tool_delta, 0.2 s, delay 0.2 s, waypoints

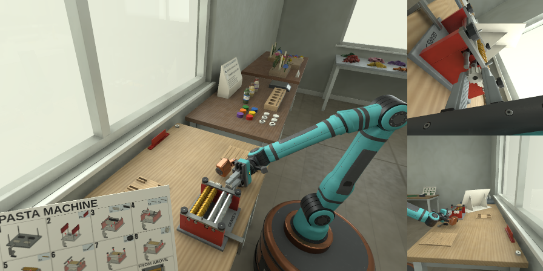R 144 660 697, -67 8 -74, -23 -97 11, 23. Base. Camera 740, 3 53 85, 100 -6 0

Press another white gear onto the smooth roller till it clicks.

R503500511500500500477 B500500501
